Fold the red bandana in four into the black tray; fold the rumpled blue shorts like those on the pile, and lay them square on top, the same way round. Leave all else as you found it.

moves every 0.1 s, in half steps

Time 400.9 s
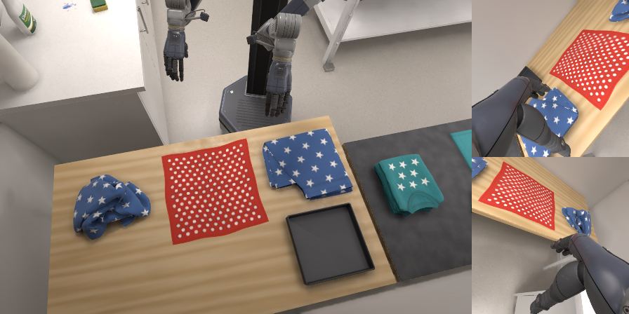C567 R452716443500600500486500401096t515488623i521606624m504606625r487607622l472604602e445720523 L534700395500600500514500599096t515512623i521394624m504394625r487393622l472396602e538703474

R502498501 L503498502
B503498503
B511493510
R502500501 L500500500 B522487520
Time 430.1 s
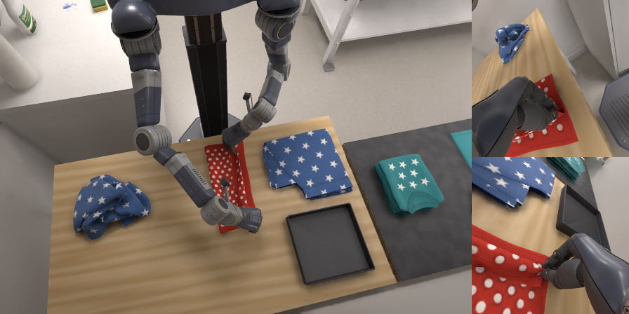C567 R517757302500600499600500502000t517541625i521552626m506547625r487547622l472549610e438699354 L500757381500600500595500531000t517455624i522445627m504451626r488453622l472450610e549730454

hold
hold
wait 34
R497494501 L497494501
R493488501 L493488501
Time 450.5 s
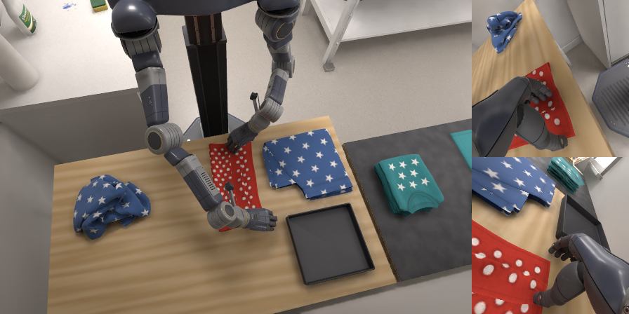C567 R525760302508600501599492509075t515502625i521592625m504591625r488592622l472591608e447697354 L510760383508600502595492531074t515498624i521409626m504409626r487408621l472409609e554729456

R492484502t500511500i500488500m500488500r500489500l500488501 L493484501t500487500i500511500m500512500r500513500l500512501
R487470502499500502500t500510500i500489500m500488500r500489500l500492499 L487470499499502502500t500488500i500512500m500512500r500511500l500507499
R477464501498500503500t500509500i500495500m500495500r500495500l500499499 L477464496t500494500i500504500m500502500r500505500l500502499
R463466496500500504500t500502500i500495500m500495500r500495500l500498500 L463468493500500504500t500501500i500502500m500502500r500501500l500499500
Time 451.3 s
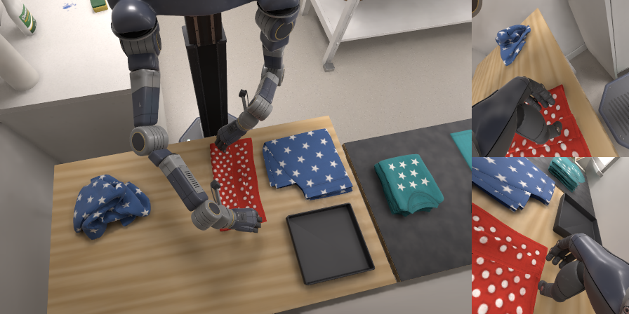C567 R511751300503600500600497509039t515520624i521574625m504574625r488573622l473575609e434698353 L496751379503600501595497531033t516476624i521429625m504426625r487425621l473423609e542732448

R441496490500500504500e467496498 L441498487498500503500t499505501i500497500m499500500
R441500490e466496499 L441500487498500503500
R445504492501500503500 L447504489
R455514495 L458514490t500501500
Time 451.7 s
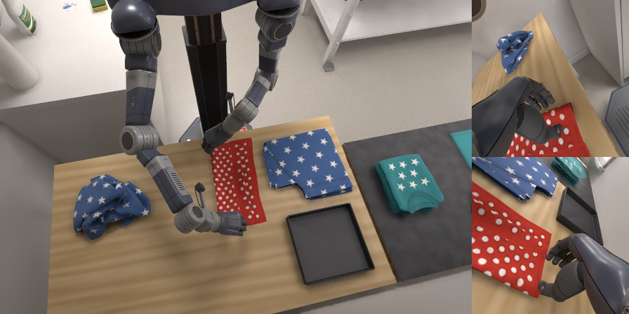C567 R498751297501600500600499509040t515520624i521574626m504574625r488575622l472576609e427698353 L483751376501600501595499531039t515480624i521426625m503426625r487426621l473424609e535733444

R468520496 L468520491
R479518497 L479518497m501500500
R488510500 L488512500
R495504502
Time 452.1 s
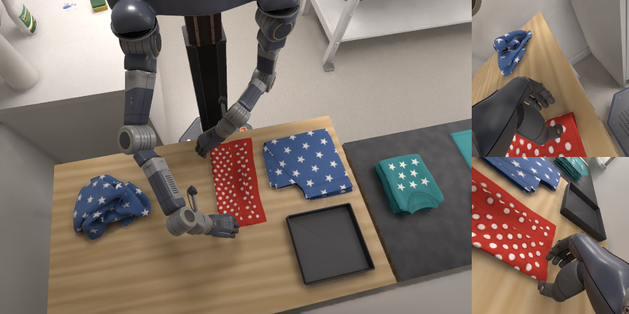C567 R493755296500600500600500509040t515520624i521574626m504574625r488575622l472576609e425699354 L478755374501600500595499531039t515480624i521426625m504426625r487426621l473424609e533733443

R499500502 L499500502
hold
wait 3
R502498501 L503500502
hold
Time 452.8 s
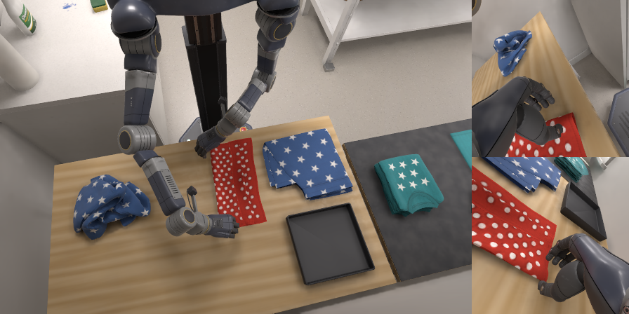C567 R493755296500600500600500509040t515520624i521574626m504574625r488575622l472576609e425699354 L478755374501600500595499531039t515480624i521426625m504426625r487426621l473424609e533733443

hold
R501498503
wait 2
R496506503 L503506502
R491514504 L510514503
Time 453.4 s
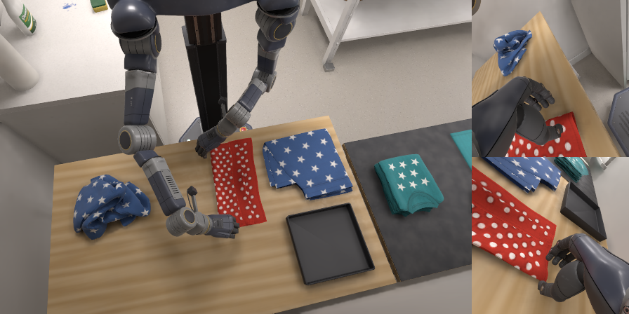C567 R493756296500600500600500509040t515520624i521574626m504574625r488575622l472576609e425699354 L478756374501600500595499531039t515480624i521426625m504426625r487426621l473424609e534733444

R489520503 L511522504
R492522502 L509524505
R496522503 L504522505
R498520503 L503514504
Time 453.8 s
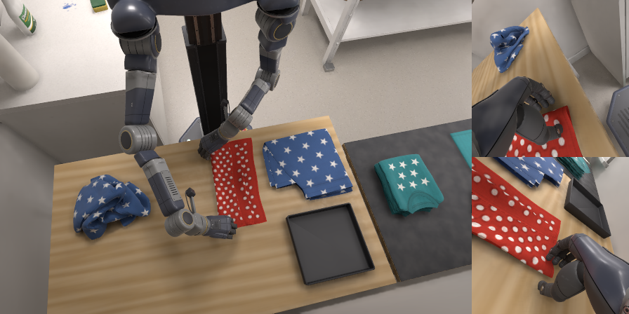C567 R491761296500600500600500509040t515520624i521574626m504574625r488575622l472576609e426701355 L480761375501600500595499531039t515480624i521426625m504426625r487426621l473424609e537733445

R501514503
L499502502
R498510503
R498508503 L501504498
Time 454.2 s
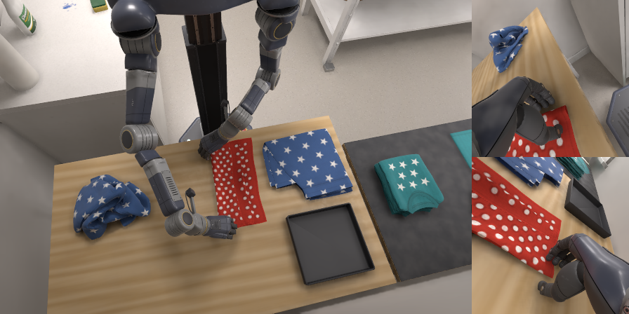C567 R491761296501600500600499509039t515520624i521573625m504573625r488575622l472576609e426701355 L480761375501600500595499531039t515481624i521427625m504426625r487426621l473424609e538733445

Rm500502501
L500502500
R498506503
Li500499500
Rt500499500
Ri500501500 Lt500499500i500498501
Rt500502500i500498500m500499500r500497500l500498500 Lt500497500i500501501m500502500r500502500l500502500
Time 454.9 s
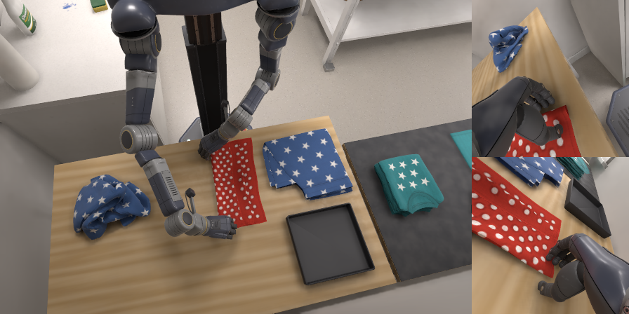C567 R491761296501600500600499509039t515519624i521574625m504574625r488575622l472576609e426701355 L480761375501600500595499531040t515481624i521427625m504426625r487426621l473424609e537733445

Rt500505500i500495500m500496500r500494500l500496500 Lt500495500i500504500m500505500r500505500l500504500
Rm500495500l500496500 Lt500495500i500506500l500504500
Rt500505500i500495500m500495500r500494500l500496500 Lt500496500i500506500m500504500r500505500l500505500
Rt500504500i500495500m500495500r500494500l500495500 Lt500496500i500506500m500504500r500505500l500505500
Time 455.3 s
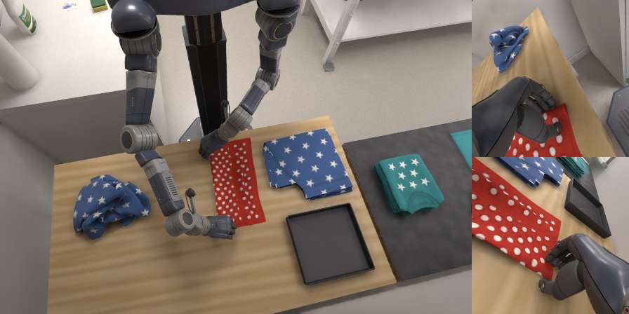C567 R491761296501600500600499509032t515523624i521570625m504570625r488569622l472572609e426701355 L480761375501600500595499531031t515477624i521430626m504431625r487430621l472428609e537733445

Rt500504500i500495500m500495500r500494500l500495500 Lt500496500i500507499m500504500r500505500l500505500
Rt500505500i500495500m500495500r500494499l500495500 Lt500496500i500507499m500504500r500505500l500505500
Rt500505500i500495500m500495500r500494499l500494500 L502504501t500495500i500506500m500505500r500505500l500505500
Rt500505500i500495500m500495500r500494500l500494500 Lt500495500i500504500m500505500r500505500l500506500
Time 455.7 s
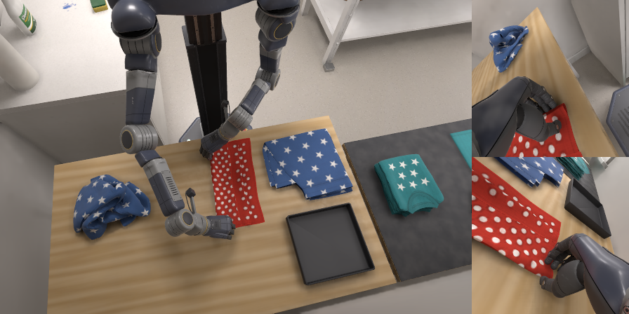C567 R491761296501600500600499509020t515529625i521565625m504563625r488560621l472565609e426701355 L480761375501600500595499531021t515473625i521438625m504436625r487437621l472435609e537733445

Rt500505500i500495500m500495500l500494500 Lt500495500i500504500m500505500r500505500l500506500
R496506503t500505500i500495500m500495500r500495500l500494500 Lt500494500i500505500m500505500r500505500l500506500
Rt500505500i500495500m500495500r500495500l500494500 Lt500493500i500505500m500505500r500505500l500506500
Rt500506500i500494500m500495500r500495500l501494500 Lt500493500i500505500m500505500r500505500l500506500
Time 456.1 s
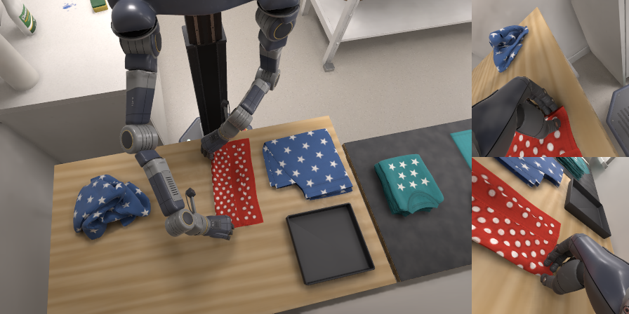C567 R491761296501600500600499509011t515533625i521561626m504557625r488554622l472557610e426701355 L480761375501600500595499531012t515470625i521444626m504442626r487444622l472443610e537733445

Rt500507499i500498499m500495500r500495500l501494500 Lt500497499i500506500m500506500r500505500l501506500
R496506503t500509499m500495500r500495500l500494500 Li500506500m500506500r500505500l501506500
Rt500504499m500494500 Li500506499m500506499r500506500
Rt500508498i500497499m500498499r500501500l500500499 L501504503i500505498m500506499
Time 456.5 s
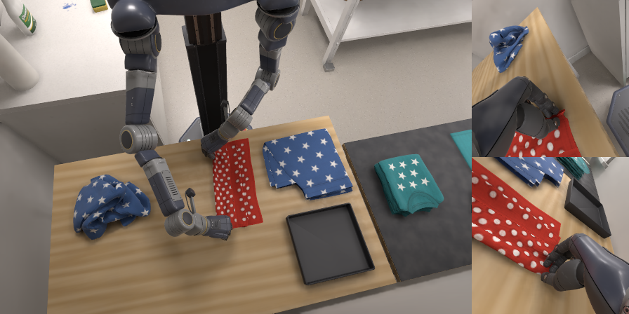C567 R491761296501600500600499509005t515536626i521559625m504552626r487548622l472550610e426701355 L480761375501600500595499531004t514468625i521451625m504448626r487450622l473450610e537733445

Rt502524491i499489497m501494497r500501500 Lt502486496i499507497m500504498
Rt504537482i499482493m501491495 Lt504471489i498513494m500506496
R501504503t506541476i499480491m501488494 Lt506460479i498519490m501510493
R501504503t505538477 L502506501t506460479i496520490
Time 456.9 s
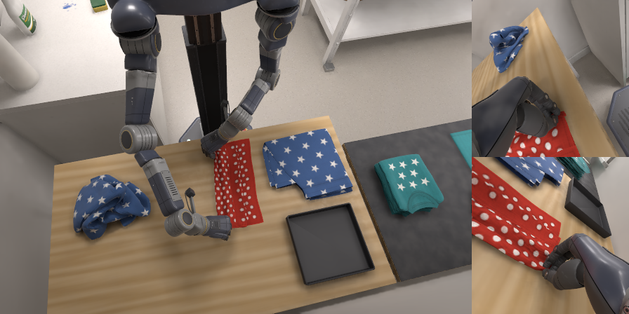C567 R491761296501600500600499509000t516543624i521555624m505550625r487549622l472551609e426701355 L480761375501600500595499531000t513460623i523455624m505450625r487452622l473451610e537733445

Ri499481491 Li496519490m500512494
L503504504i497518490
Li497519489
hold
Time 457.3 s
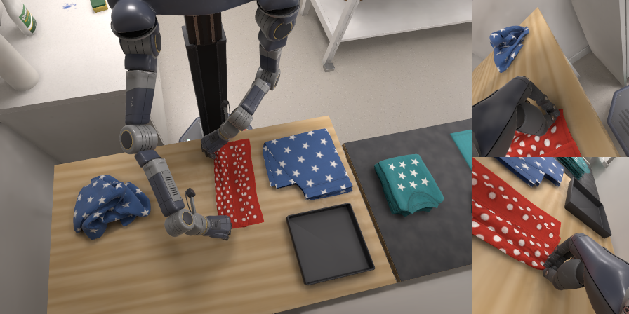C567 R491761296501600500600499509000t515543623i520555624m505550625r487549622l472551609e426701355 L480761375501600500595499531000t513457622i521455624m508448626r487452622l473451610e537733445

Rm500490494
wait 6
R501500503 L503502504
R501498503 L503498504
R501492503 L503492504
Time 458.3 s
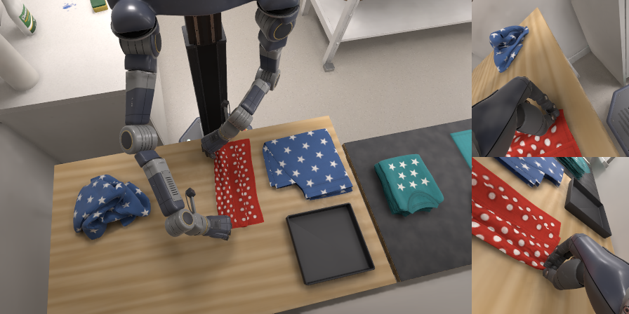C567 R491761296500600501600500509000t516544623i520555625m505550625r487549622l472551609e426701355 L480761375501600500595499531000t513457622i521455624m508448626r487452622l473451610e537733445

R501486503 L500488504
R503482502i500480491r500499500l500499500 L500482504
R503478502 L503478504
R502476501 L503478502
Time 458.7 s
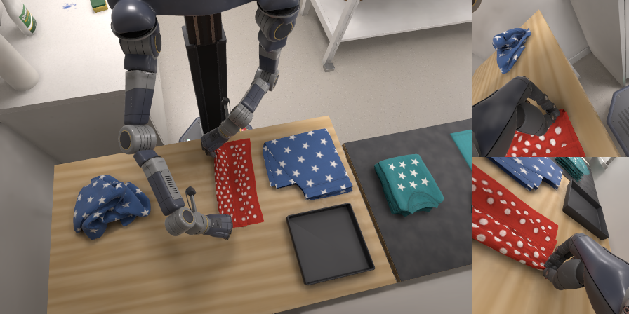C567 R492757297500600500600500509000t515544623i518556625m505550624r487548622l472550609e425701355 L481757375501600500595499531000t513457622i521455624m508447626r487452622l473451610e536733445

R502478501 L503480504502500501500
R503480502 L501482503
R502482501497500501500 L501484503
R502486501 L501488503
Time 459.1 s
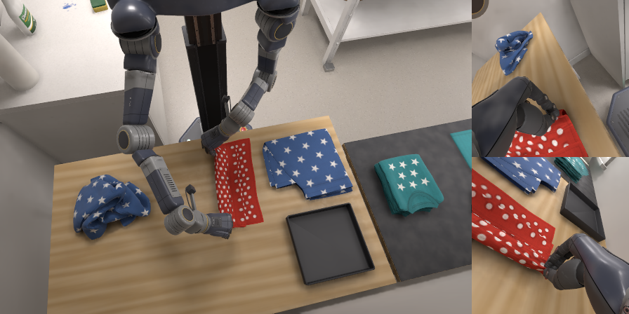C567 R492753297500600500600500509000t515544623i518556625m505550624r487548622l472550609e424700355 L481753375500600501595499531000t513457622i521455624m508447626r487452622l473451610e534733444

R502490501 L501492503
R500494500500500500500
L501498503
hold
hold
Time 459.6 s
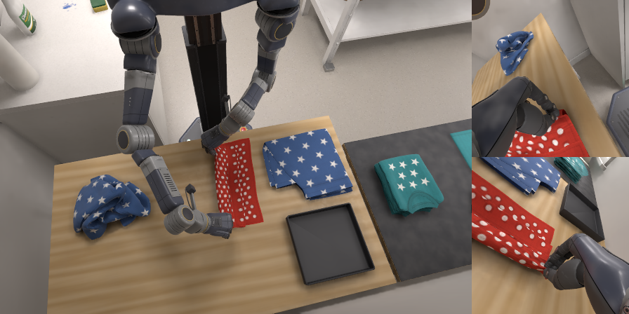C567 R492752297500600500600500509000t515544623i518556625m505550624r487548622l472550609e424700355 L481752375501600501595499531000t513457622i521455624m508447626r487452622l473451610e533733443

R503492502 L503492504
R508484502 L506484506
R514472503 L510474506
R520462505 L512466507499498502500
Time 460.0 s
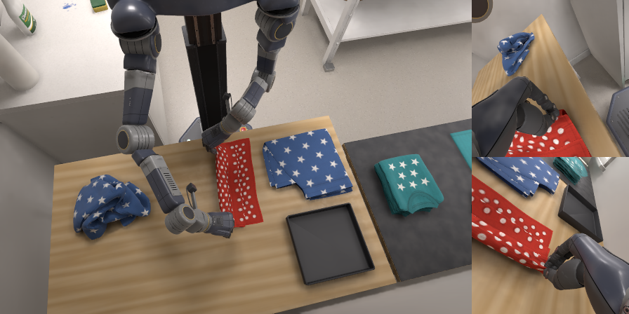C567 R493750297500600500600500509000t515544623i518556625m505550624r487548622l472550609e424699354 L482750375501600501595499531000t513457622i521455624m508447626r487452622l473451610e532733443

R527454506 L518458508
R530450508 L525452509
R533448507 L526450510
R535450508e514474483 L526452510
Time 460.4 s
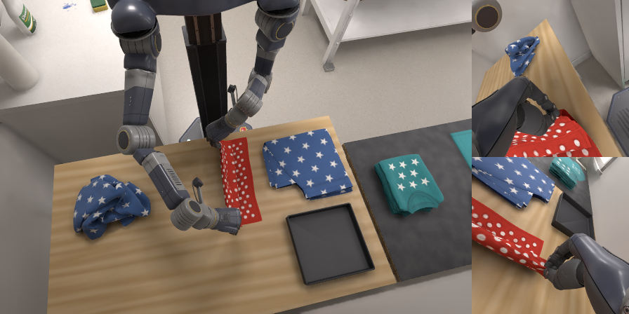C567 R499739298500600500600500509000t515544623i518556625m505550624r487548622l472550609e426696352 L487739376500600500595500531000t513457622i521455624m508447626r487452622l473451610e529733441

R539450508 L531454510
R541454509 L534458510500500500500
R535462508 L527466508
R527472508 L521474507
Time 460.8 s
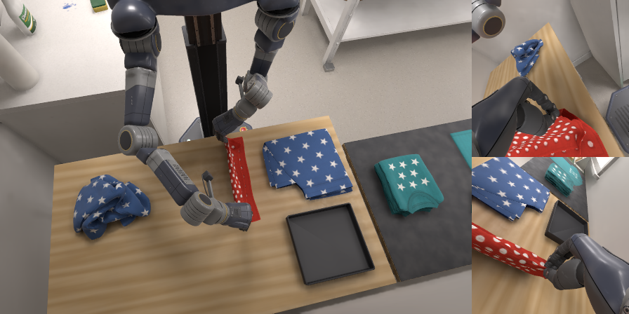C567 R506731300500600500600500509000t515544623i518556625m505550624r487548622l472550609e430691349 L493731378499600500595501531000t513457622i521455624m508447626r487452622l473451610e523732437

R524476507 L519478506e502498480
R522478506 L518480505e526502478
R519482506 L516482504498500499500e538502478
R518484505 L513484505e539502480
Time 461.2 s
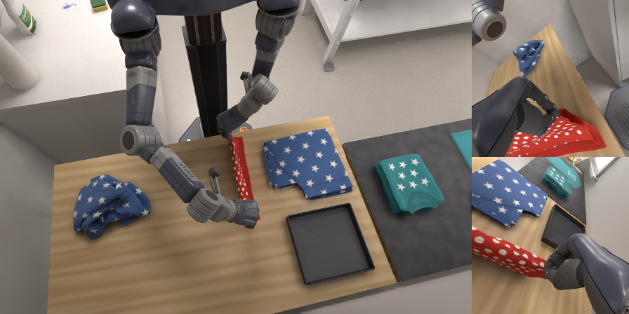C567 R512726301500600500600500509000t515544623i518556625m505550624r487548622l472550609e432689348 L497726378500600499595500531000t513457622i521455624m508447626r487452622l473451610e527732433

R516484504 L512488507500500500500e541500484
R513486505 L509488508e539500483
R513486505 L509486505e538498482
R513486505 L510488506e539496483
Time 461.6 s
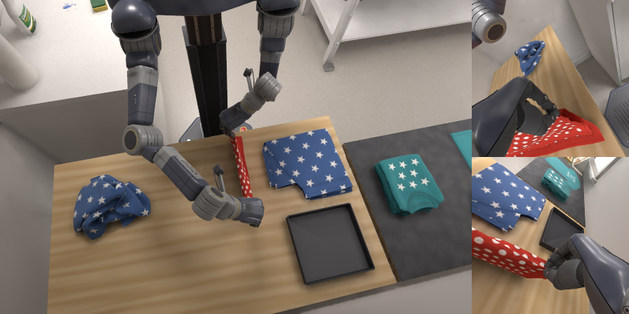C567 R515723302500600500600500509000t515544623i518556625m505550624r487548622l472550609e434687347 L500723379500600499595500531000t513457622i521455624m508447626r487452622l473451610e536732429

R519480506 L517482507e551494478
R528470507 L525472509e565488470
R535464508 L529468509502500501500e569482467
R534466510 L529470509e560480472
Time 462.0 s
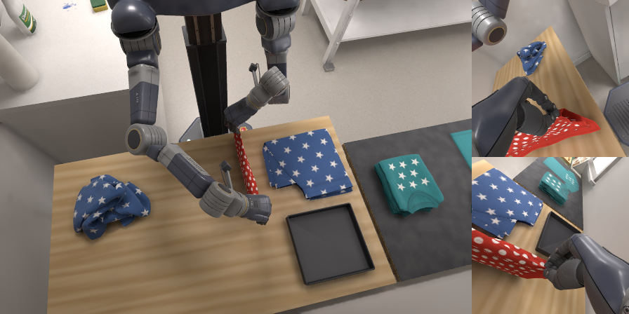C567 R520719303500600500600500509000t515544623i518556625m505550624r487548622l472550609e439684346 L504718380500600499595500531000t513457622i521455624m508447626r487452622l473451610e549730423

R527472508 L523472508e550482476
R519478506 L514480508e538484482
R510484503 L509488505e522490489
R503492502 L503494504e510494494
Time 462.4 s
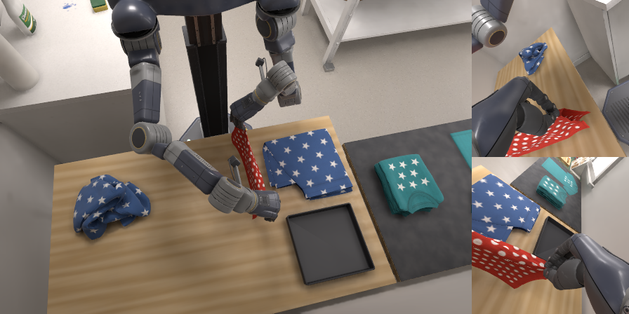C567 R525713304500600500600500509000t515544623i518556625m505550624r487548622l472550609e442681346 L509713381500600500595501531000t513457622i521455624m508447626r487452622l473451610e557726420

Le502498497
hold
hold
hold
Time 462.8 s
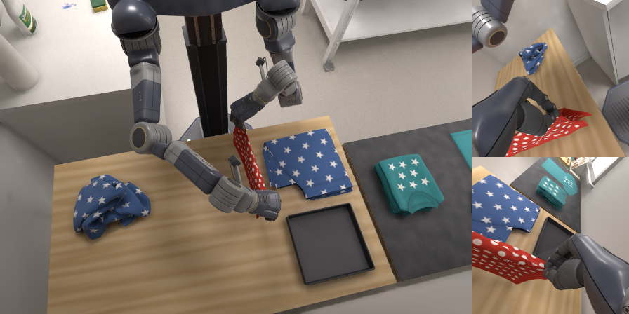C567 R526713304500600500600500509000t515544623i518556625m505550624r487548622l472550609e442680346 L509713382500600500595500531000t513457622i521455624m508447626r487452622l473451610e557726419

hold
hold
hold
hold
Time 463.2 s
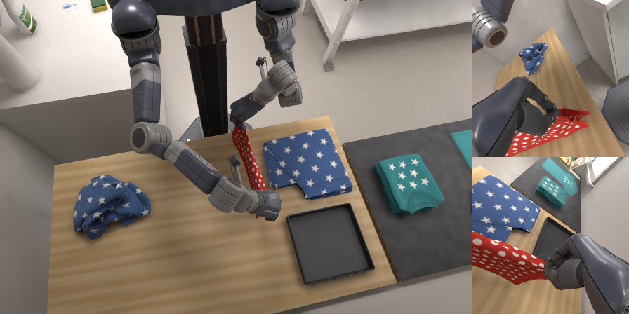C567 R526713304500600500600500509000t515544623i518556625m505550624r487548622l472550609e442680346 L509713382500600500595500531000t513457622i521455624m508447626r487452622l473451610e557726419

hold
hold
hold
hold
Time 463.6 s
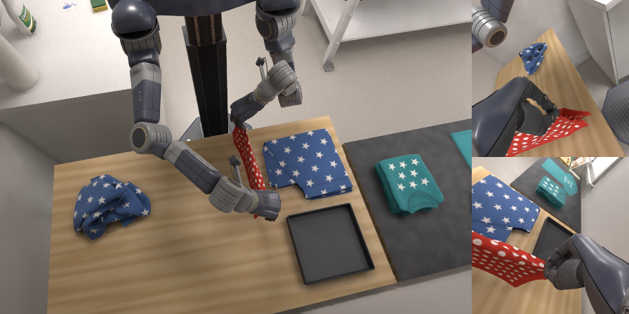C567 R526713304500600500600500509000t515544623i518556625m505550624r487548622l472550609e442680346 L509713382500600500595500531000t513457622i521455624m508447626r487452622l473451610e557726419

hold
hold
hold
hold
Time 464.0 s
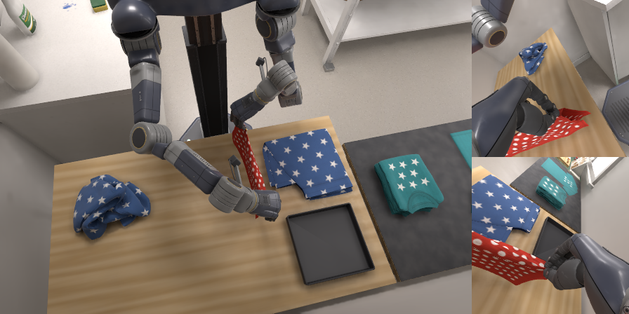C567 R526713304500600500600500509000t515544623i518556625m505550624r487548622l472550609e442680346 L509713382500600500595500531000t513457622i521455624m508447626r487452622l473451610e557726419

hold
hold
hold
hold
R496500500 L495500502
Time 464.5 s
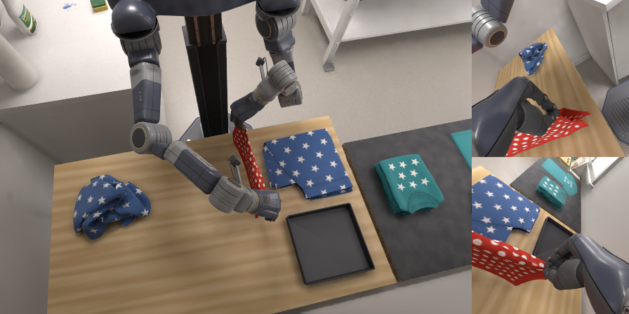C567 R526713304500600500600500509000t515544623i518556625m505550624r487548622l472550609e442680346 L509713382500600500595500531000t513457622i521455624m508447626r487452622l473451610e557726419

R489500499 L491500500e508494498
R483502497 L483502497e512492495
R479504497 L479506497e508494493
R472508496501500498500 L474508497e511494492
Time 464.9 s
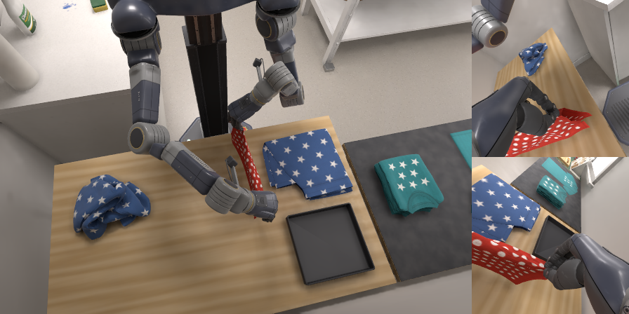C567 R523714304500600500600500509000t515544623i518556625m505550624r487548622l472550609e440681346 L506714381500600500595500531000t513457622i521455624m508447626r487452622l473451610e559725418

R469510494 L471510495e514488492
R469512494 L469512494501500498500e515488490
R471512495 L470512497e515490490
R471514495 L470514497e506496494
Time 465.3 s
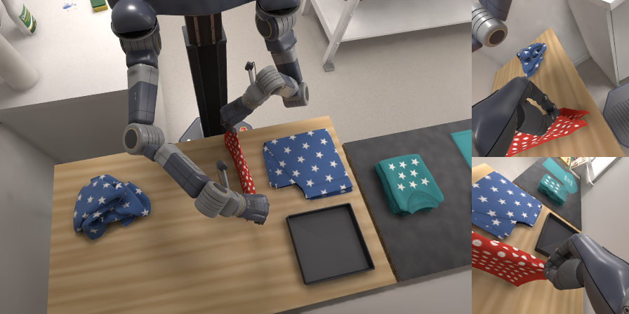C567 R517716302501600500600499509000t515544623i518556625m505550624r487548622l472550609e436684346 L500716379501600501595499531000t513457622i521455624m508447626r487452622l473451610e563723416

R472518496 L472516496e496504500
R476516498 L476516498e489508503
R479514497 L480514498e491508504
R485512498 L487510499
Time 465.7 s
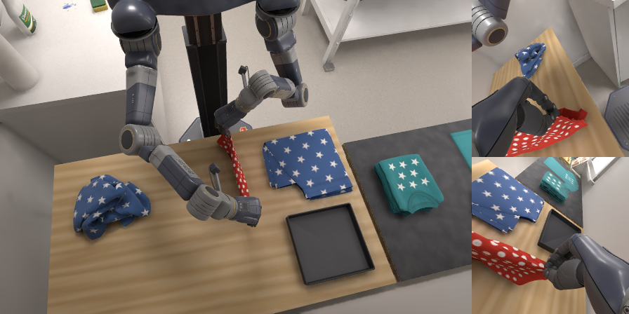C567 R512719301501600500600499509000t515544623i518556625m505550624r487548622l472550609e432686347 L495720378501600501595499531000t513457622i521455624m508447626r487452622l473451610e561724416

R491508500 L491508500
L493504501
R497500501
hold
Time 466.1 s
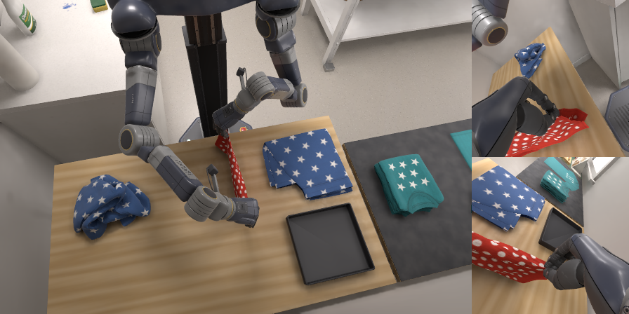C567 R511721301500600500600500509000t515544623i518556625m505550624r487548622l472550609e431687347 L494721378500600501595499531000t513457622i521455624m508447626r487452622l473451610e561724416

hold
hold
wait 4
R500504500 L501504503
R500510500 L498510503
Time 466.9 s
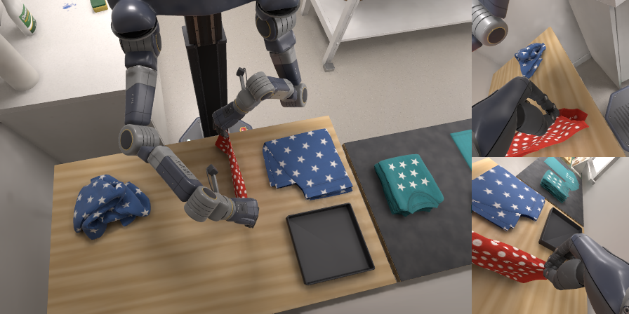C567 R511721301500600500600500509000t515544623i518556625m505550624r487548622l472550609e432687347 L494721378501600500595499531000t513457622i521455624m508447626r487452622l473451610e560724417

R497518501 L495520504497500501500
R496526500497500501500 L495526504
R493532501 L492532502
R489536499 L488538500
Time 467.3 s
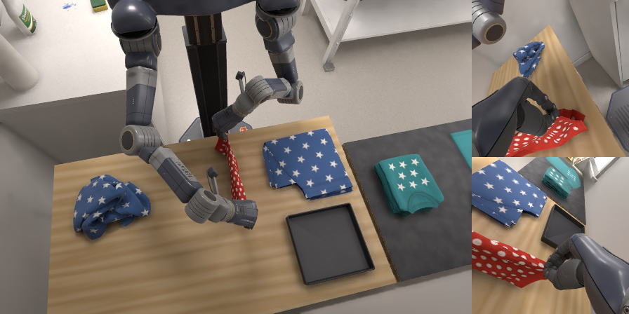C567 R510727301500600500600500509000t515544623i518556625m505550624r487548622l472550609e431690349 L493727378500600499595500531000t513457622i521455624m508447626r487452622l473451610e557727423

R484538496 L484540500
R481538496 L479538500
R477536496 L478536499
R475534495 L476534498
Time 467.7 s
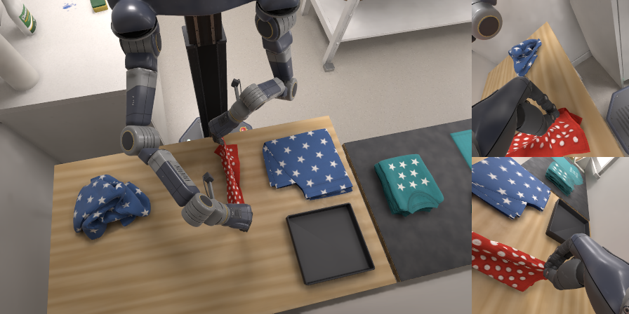C567 R507734300500600500600500509000t515544623i518556625m505550624r487548622l472550609e430694351 L490734377500600499595500531000t513457622i521457623m508447626r487452622l473451610e552730430

R473532494e486506504 L474534497
R473532494 L471534498
R472530496 L471532498
R471530495 L471530498
